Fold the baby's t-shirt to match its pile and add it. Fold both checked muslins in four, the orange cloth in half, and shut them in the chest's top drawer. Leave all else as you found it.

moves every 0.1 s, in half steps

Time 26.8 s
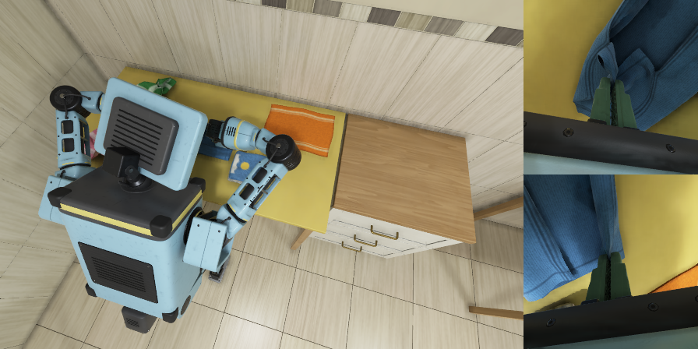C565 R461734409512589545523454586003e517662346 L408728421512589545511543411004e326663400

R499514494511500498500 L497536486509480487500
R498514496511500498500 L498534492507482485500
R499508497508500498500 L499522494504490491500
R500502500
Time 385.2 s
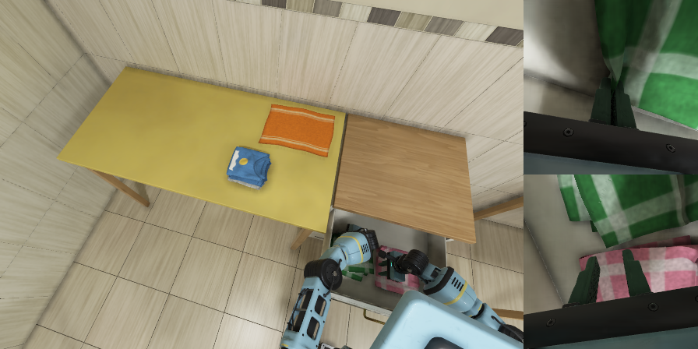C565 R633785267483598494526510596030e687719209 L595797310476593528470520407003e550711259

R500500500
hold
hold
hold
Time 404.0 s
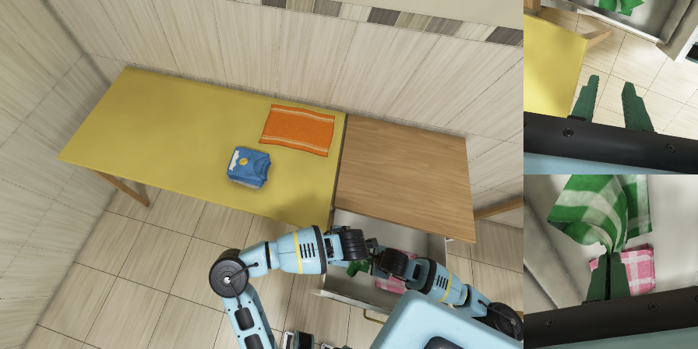C565 R610751273509599510527488596002e670701227 L557704281504599513485514402030e480660258

R496426507504500500500 L493490503
R496424507504500500500 L492490505502502501500
R497424505506500502500 L491490503502502501500e494492494
R497424505e502440501 L492490502503502499500e491492492
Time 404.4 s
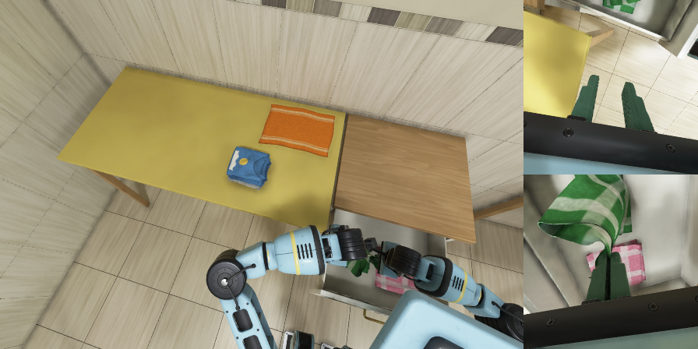C565 R609734274508599514527484595002e670693228 L555701282504599515484515403030e478659257

R497422505504500500500e500432500 L492490502503504499500
R497424505506500502500e502444497 L491490503
R498426503505498503500e500446496 L492490505501502498500
R500426504506500502500e500438493 L493490503503502499500
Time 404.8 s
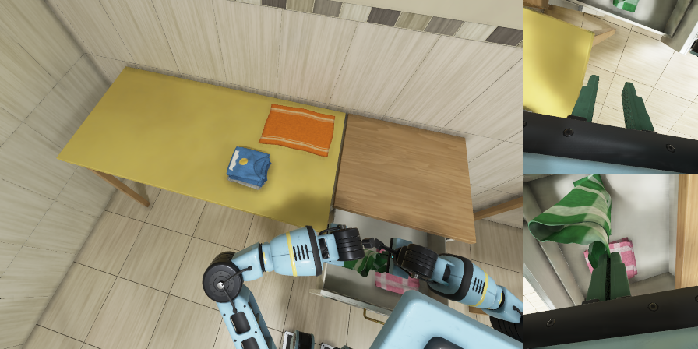C565 R608717275506598518527481594002e670679228 L553699283505599516482517403030e476658256

R501422506507500500500e498440492 L492490502e498496496
R504424505510500499500e498444489 L491490503502502501500
R506422506514500497500e500432481 L491490503502504501500
R508420505515500495500e501436479 L493490503503504499500
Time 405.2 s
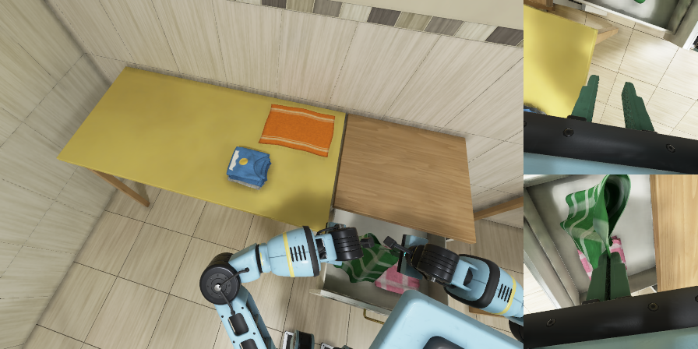C565 R609700276507596526527473593002e670665225 L551697283505598518480518404030e475658255

R511420502515500495500 L493490503
R514424504515500495500 L492492505503502499500
R517424504515500495500 L492490505
R518422502515500495500 L491490503502502501500
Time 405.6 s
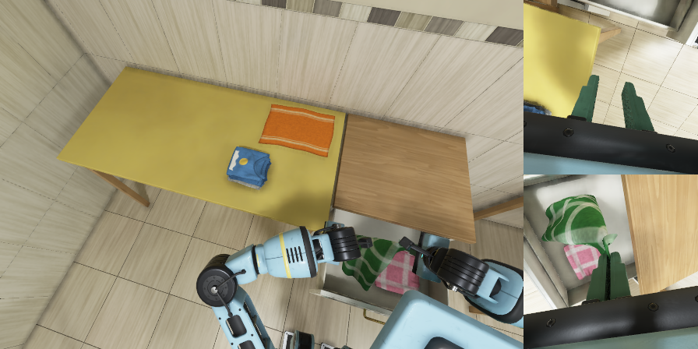C565 R612683277511593536525462589002e670656221 L550695284506598520478520405030e474657254

R518424502515500495500 L491490503502504501500
R519426503515500495500 L492490505
R524428504517500496500 L492488505503502499500
R527430503518500495500 L493490503503502499500
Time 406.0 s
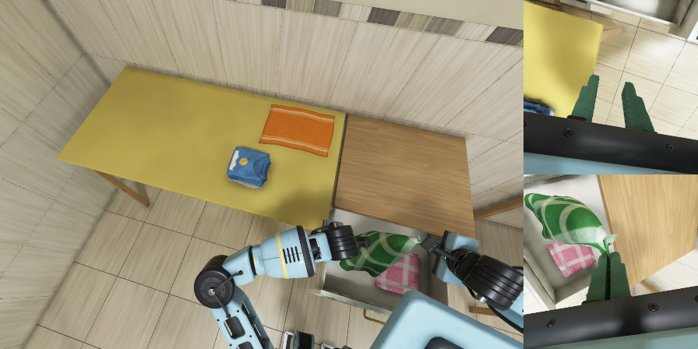C565 R616667278513587547524451584002e671648217 L548692285506598521476522405030e472657253

R532430502518500495500 L493490503503502499500
R538432501518500495500 L492490505
R545432501518500495500 L492490505502502501500
R548434500518500495500 L492490505502504501500
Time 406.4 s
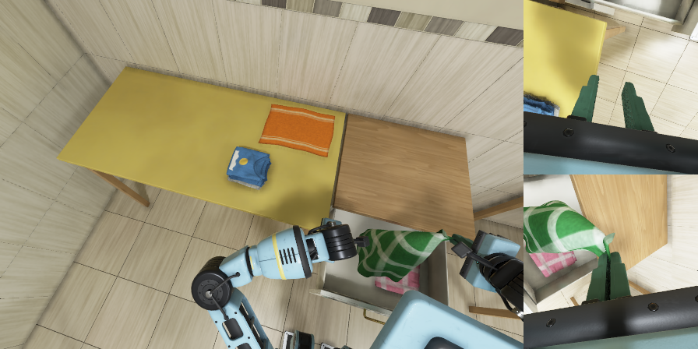C565 R625651278516580558522440577002e674643211 L546690286506597522475523406030e471657253

R546438499518500495500 L492492505
R529462500 L494494501501502498500
R510488499
L499500502500500500500
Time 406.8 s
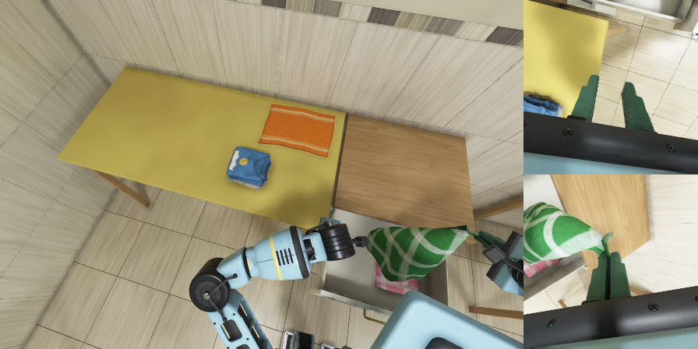C565 R631643278518575564520433572002e677641207 L545689286507597523473524407030e470657252

hold
hold
hold
L501502498
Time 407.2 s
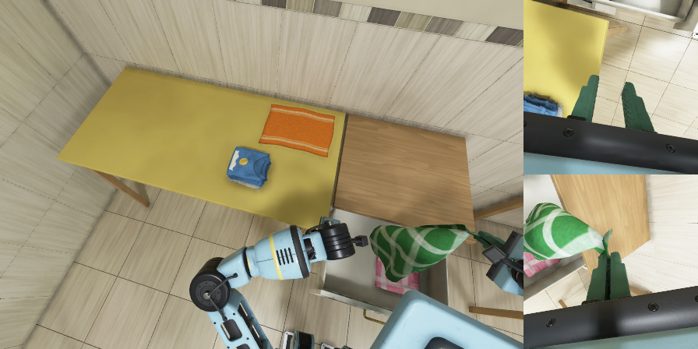C565 R631643278518575564520433572002e677641207 L545689286507597523473524407030e470657252

hold
hold
hold
hold
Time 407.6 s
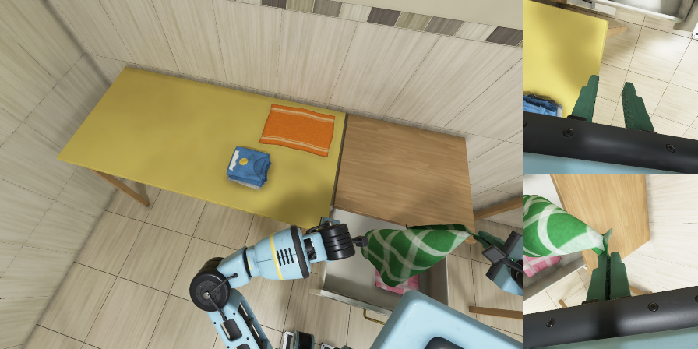C565 R631643278518575564520433572002e677641207 L545689286507597523473524407030e470657252

hold
hold
hold
hold
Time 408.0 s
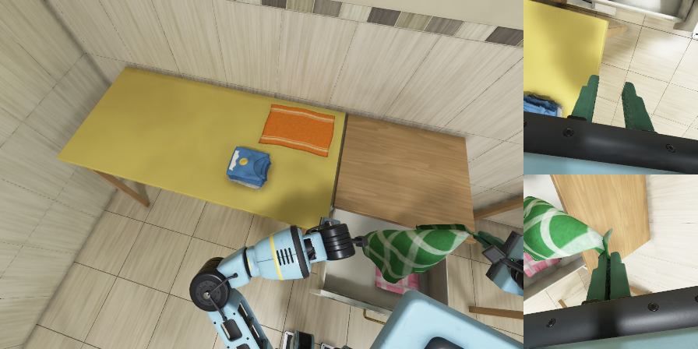C565 R631643278518575564520433572002e677641207 L545689286507597523473524407030e470657252

hold
hold
hold
hold
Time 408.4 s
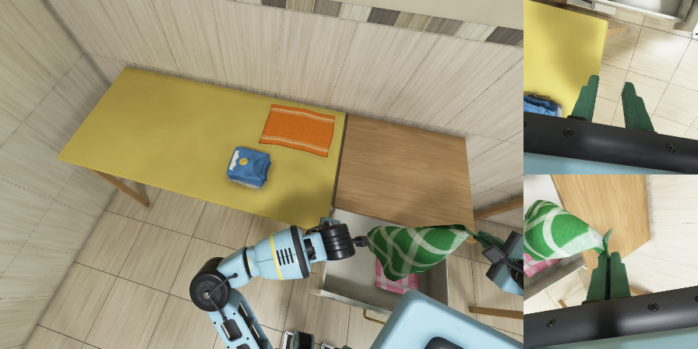C565 R631643278518575564520433572002e677641207 L545689286507597523473524407030e470657252

hold
hold
hold
hold
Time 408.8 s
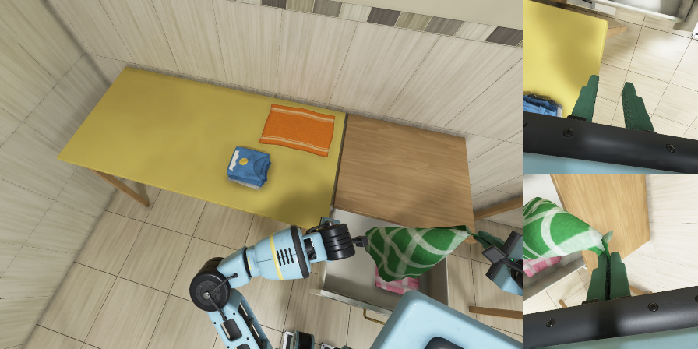C565 R631643278518575564520433572002e677641207 L545689286507597523473524407030e470657252

hold
hold
hold
hold
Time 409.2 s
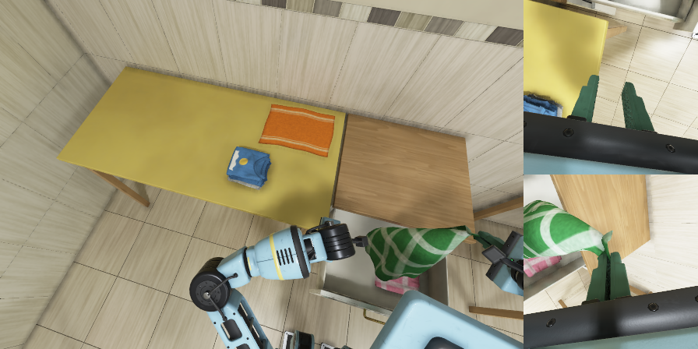C565 R631643278518575564520433572002e677641207 L545689286507597523473524407030e470657252

hold
hold
hold
hold
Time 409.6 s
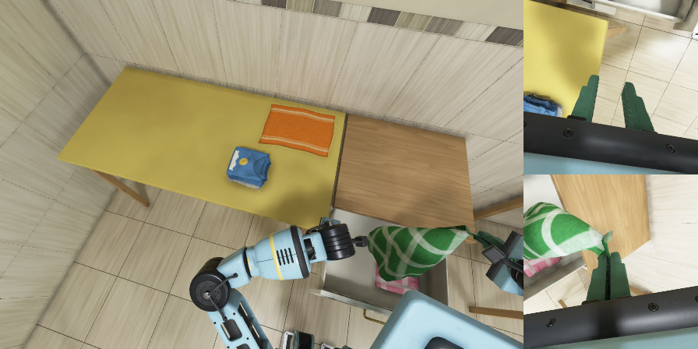C565 R631643278518575564520433572002e677641207 L545689286507597523473524407030e470657252

hold
hold
hold
hold
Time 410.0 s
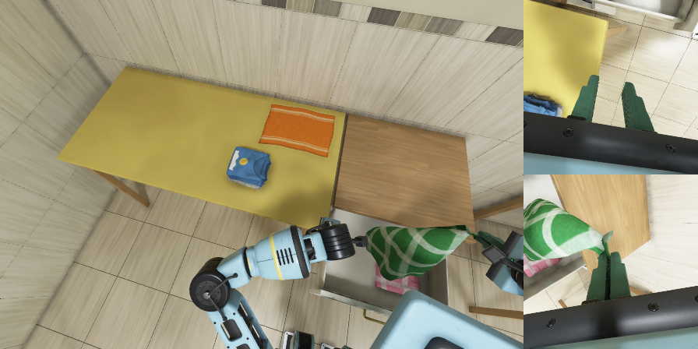C565 R631643278518575564520433572002e677641207 L545689286507597523473524407030e470657252

hold
hold
hold
hold
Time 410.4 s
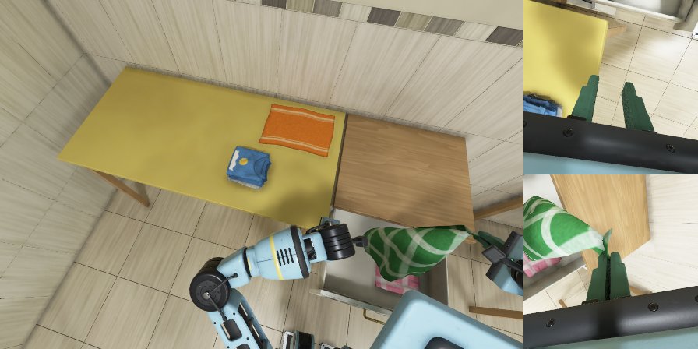C565 R631643278518575564520433572002e677641207 L545689286507597523473524407030e470657252

hold
hold
hold
hold
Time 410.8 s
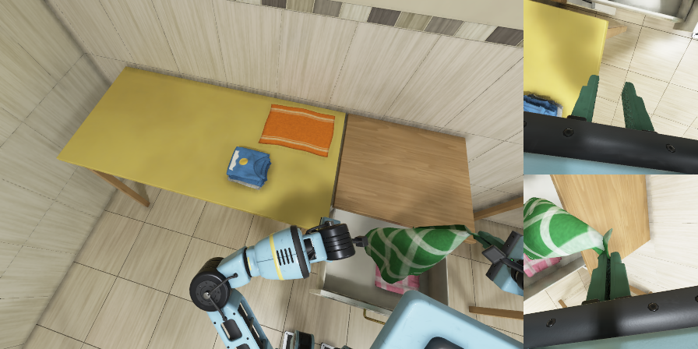C565 R631643278518575564520433572002e677641207 L545689286507597523473524407030e470657252

hold
hold
hold
hold
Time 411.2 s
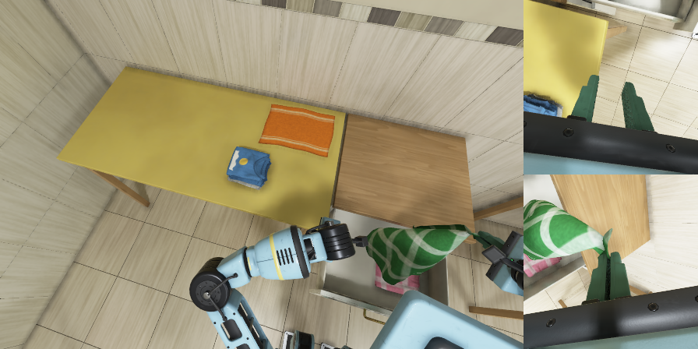C565 R631643278518575564520433572002e677641207 L545689286507597523473524407030e470657252

hold
hold
hold
hold
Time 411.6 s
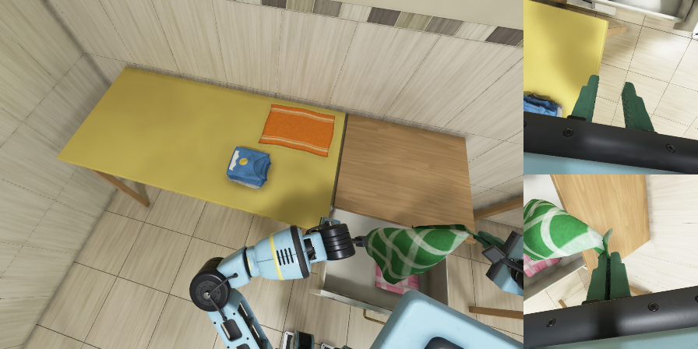C565 R631643278518575564520433572002e677641207 L545689286507597523473524407030e470657252

hold
hold
hold
hold
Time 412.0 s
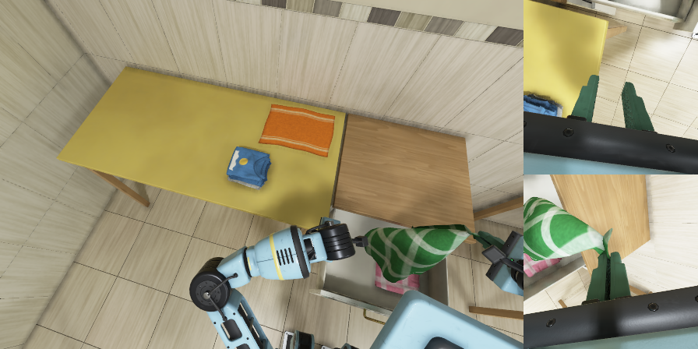C565 R631643278518575564520433572002e677641207 L545689286507597523473524407030e470657252

hold
hold
B499501500
B490503500
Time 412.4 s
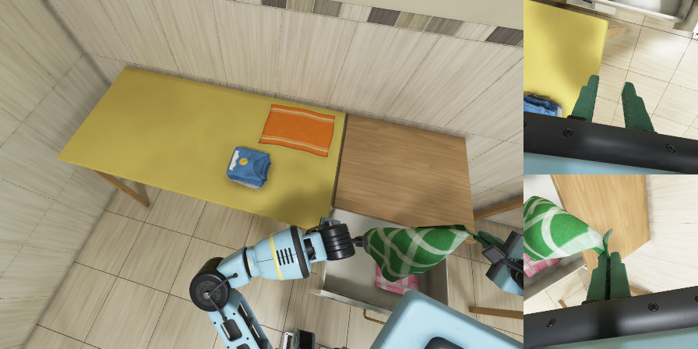C565 R631643278518575564520433572002e677641207 L545689286507597523473524407030e470657252

B475508500
B461512500
L493494488 B455514500
B457513500
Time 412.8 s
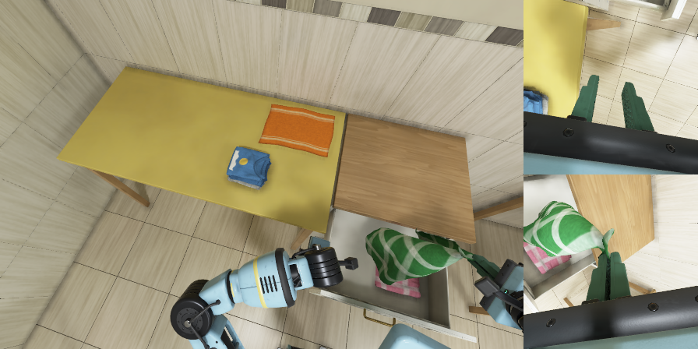C565 R621642262518574564520433572002e669641194 L535689270507597523473524407030e462657239

B466511500
B481506500
hold
R505504508 B501501500
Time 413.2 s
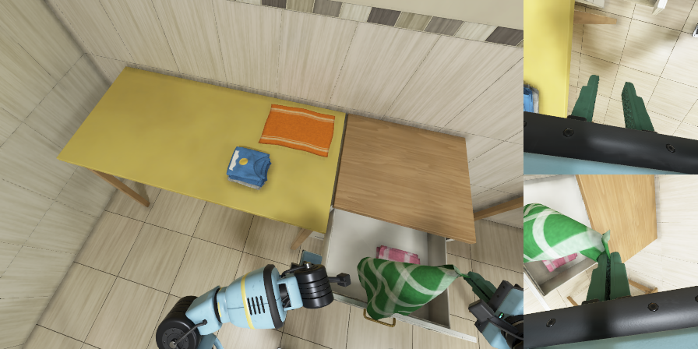C565 R617643256518574564520433572002e663641185 L531689264507597523473524407030e456657230

B502503500
B501505500
B500506500
B499508500
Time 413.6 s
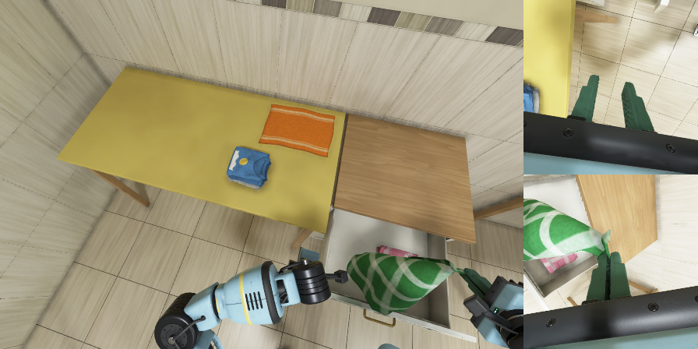C565 R615643257518575564520433572002e661641187 L529689265507597523473524407030e454657231

B499510500
B500512500
B500513500
B500514500
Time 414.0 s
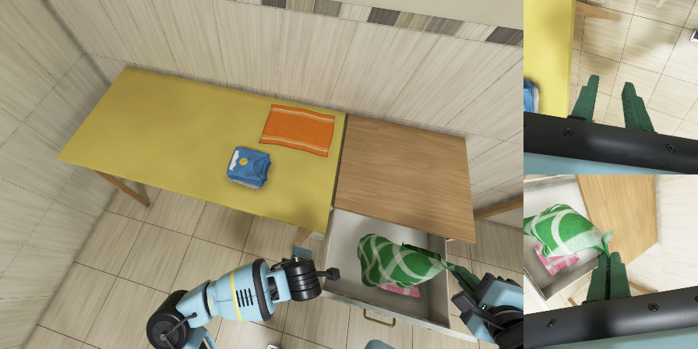C565 R609643259518575564520433572002e656641188 L523689267507597523473524407030e450657233

B500516500
B500518500
B500519500
B500520500
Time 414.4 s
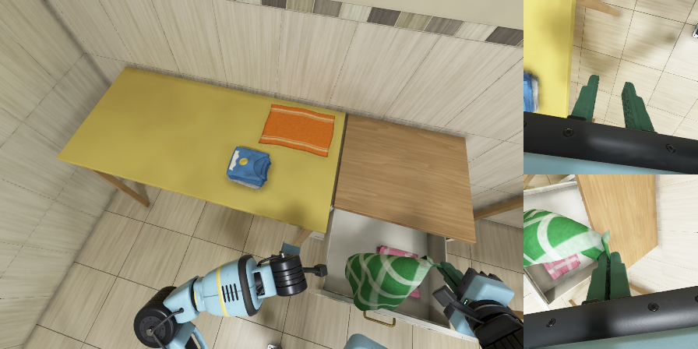C565 R602643261518575564520433572002e649641190 L516689269507597523473524407030e442657235

B500522499
B500523499
B500524500
B500526500
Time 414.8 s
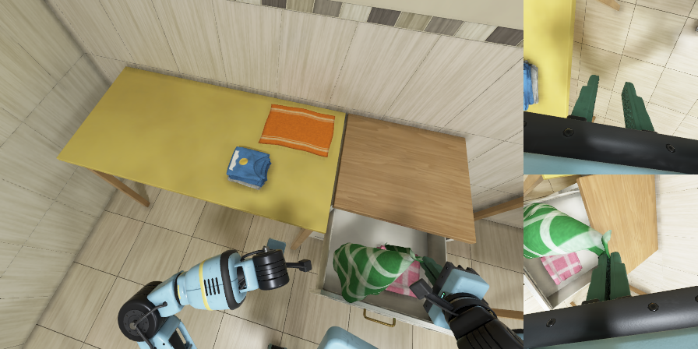C565 R592643264518575564520433572002e639641193 L506689272507597523473524407030e433657238

B500527500
B500528500
B500530500
B500531500
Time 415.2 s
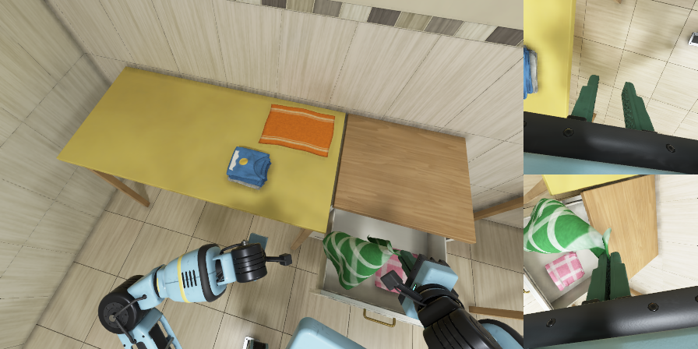C565 R580643267518575564521433572002e628641196 L494689276507597523473524407030e421657241

B500532500
B500532500
B500534500
B500535500
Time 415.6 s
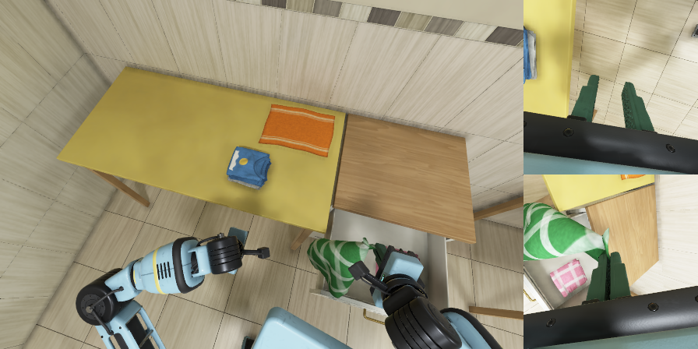C565 R566643271518575564521433572002e614641200 L480689280507597523473524407030e407657245

B500535500
B500535500
B500537500
B500538500
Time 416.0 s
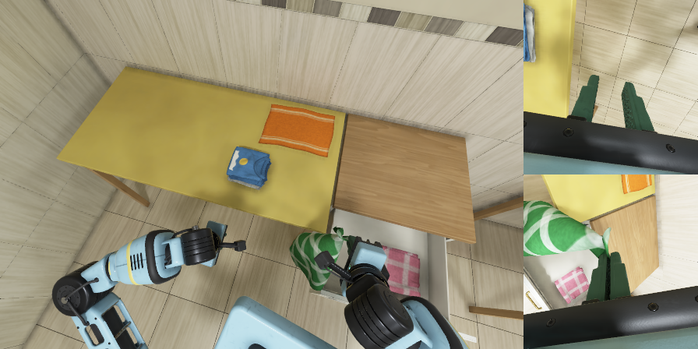C565 R551643275518575564521433572002e598641204 L465689284507597523473524407030e392657250

B500538500
B500539499
B500539499
B500539500
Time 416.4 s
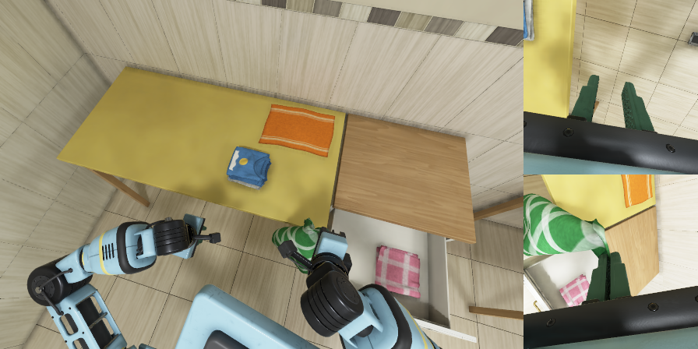C565 R534643280518575564521433572002e582641209 L448689289507597523473524407030e375657255

B500540500
B500540500
B500540500
B500540500
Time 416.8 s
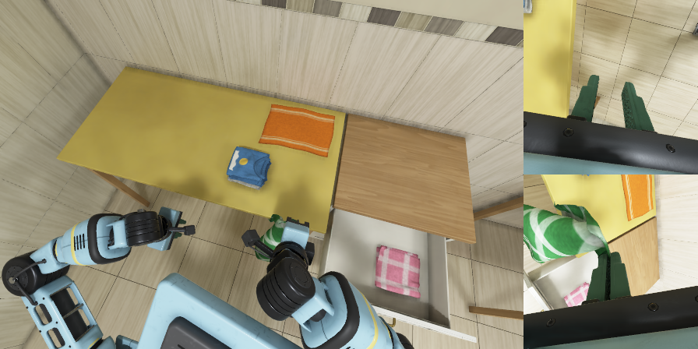C565 R517643285518575564521433572002e565641214 L431689294507597523473524407030e358657259

B500541500
B500541500
B500540500
B500540500
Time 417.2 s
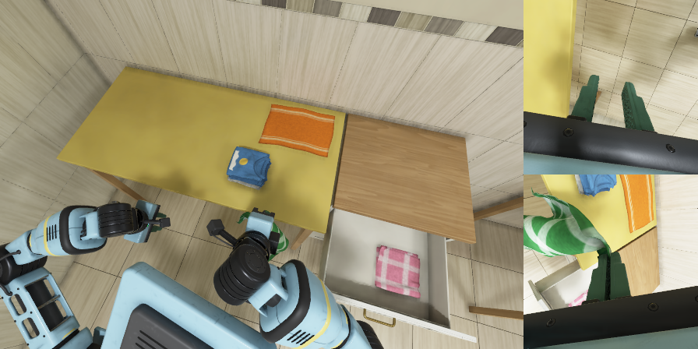C565 R500643290518575564521433572002e548641219 L414689299507597523473524407030e341657264

B500540500
B500540500
B500540499
B500539499
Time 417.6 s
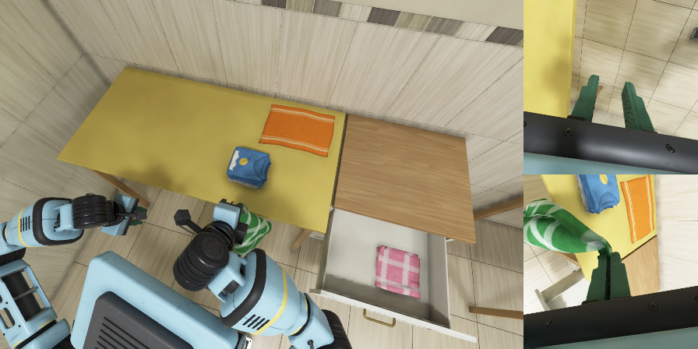C565 R483643295519575564521433572002e531641224 L397689304507597523473524407030e324657269

B500539500
B500538500
B500538500
B500537500
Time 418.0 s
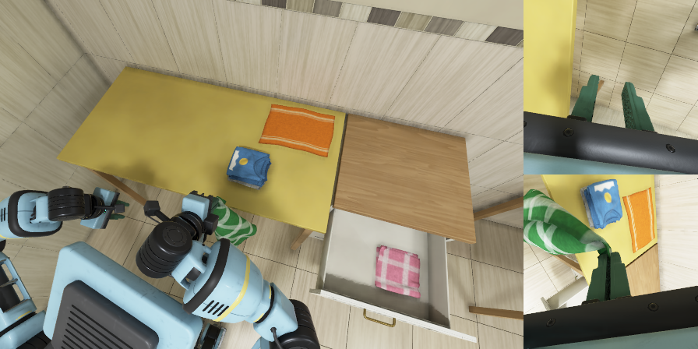C565 R467643300519575564521433572002e515641228 L381689309507597523473524407030e308657274

B500536500
B500535500
B500535500
B500534500
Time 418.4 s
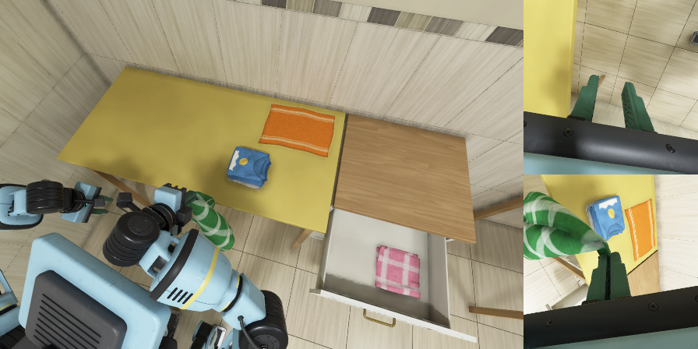C565 R452643304518575564521433572002e499641233 L366689313507597523473524407030e293657279

B500533500
B500532500
B500531500
B500530500
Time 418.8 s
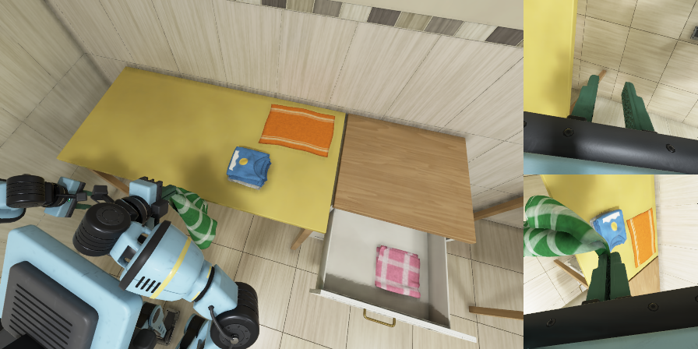C565 R438643308519575564521433572002e486641237 L352689317507597523473524407030e279657283

B500529500
B500527500
B500526500
B500525499
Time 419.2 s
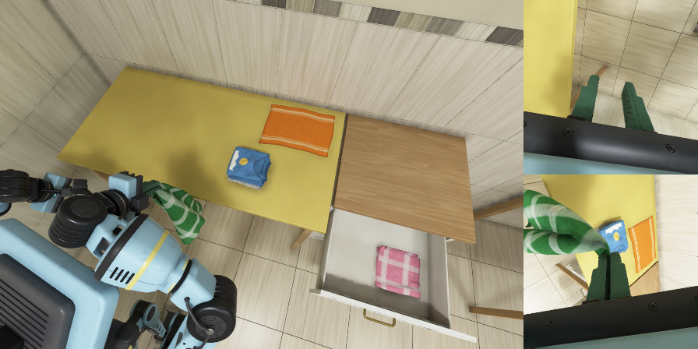C565 R427643311519575564521433572002e474641240 L341689320507597523473524407030e267657286

B500524499
B500522500
B500521500
B500519500
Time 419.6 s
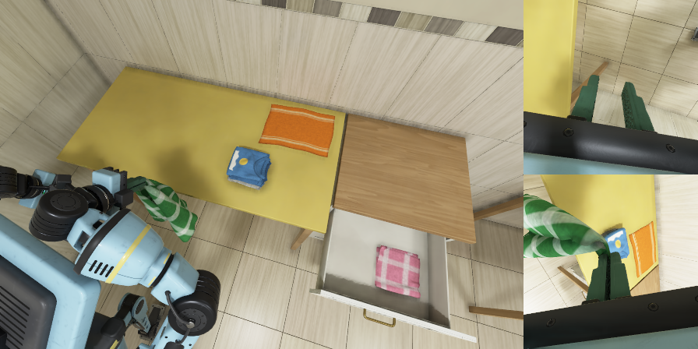C565 R418643314519575564521433572002e465641243 L332689323507597523473524407030e258657289

B500518500
B500516500
B500515500
B500514500
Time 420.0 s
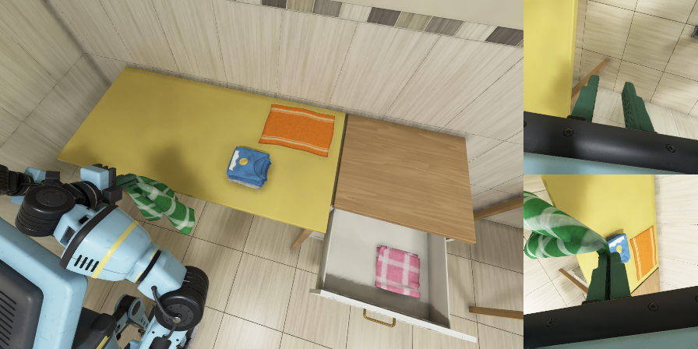C565 R411643316519575564521433572002e457641245 L325689325507597523473524407030e251657291

B500512500
B500510500
B500508500
B500507500
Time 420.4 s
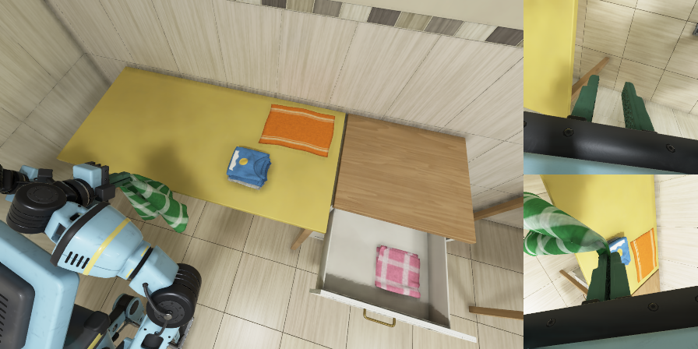C565 R407643317519575564521433572002e453641246 L321689326507597523473524407030e247657292

B500505500
B500503500
B500502500
hold
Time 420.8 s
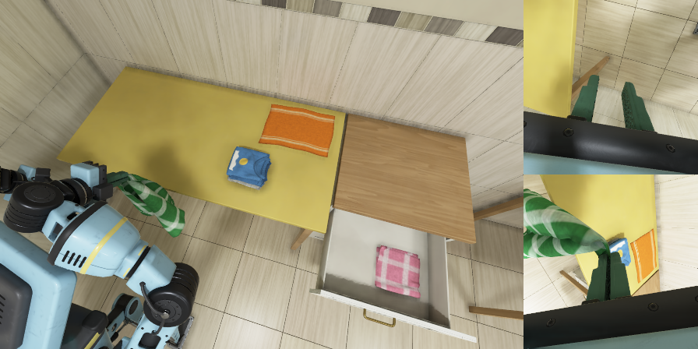C565 R406643318519575564521433572002e451641247 L320689326507597523473524407030e245657293

hold
hold
hold
hold
